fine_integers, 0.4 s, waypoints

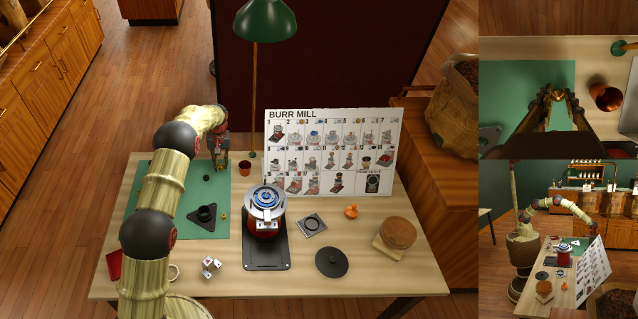R 604 -463 47, -1 0 -100, -43 -90 0, 25. Base. Camera -230 -119 1084, 59 -31 -75, -47 -88 -1
60434,-46291,4666,30598,-7001,-127,2538,0,0,0

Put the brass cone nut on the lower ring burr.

54385,-45116,10302,31398,-474,-216,1403,1,3,0
